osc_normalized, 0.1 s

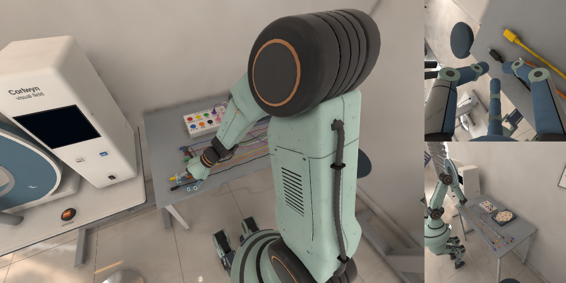R 313 206 46, 1 70 -71, 0 -71 -70, 23, tips 0 -19 146, 17 10 147, -17 10 147. Base. Head -22 52. Camera 46 182 629, 57 -23 -79, -37 -93 0

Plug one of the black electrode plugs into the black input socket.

[0.014, 0.055, -0.021, 0.000, 0.000, 0.000, 0.67, 0.000, 0.000, 0.000, 0.000, 0.000, 0.000, 0.000, 0.000, 0.000, 0.000, 0.000, 0.000, 0.000, 0.000]
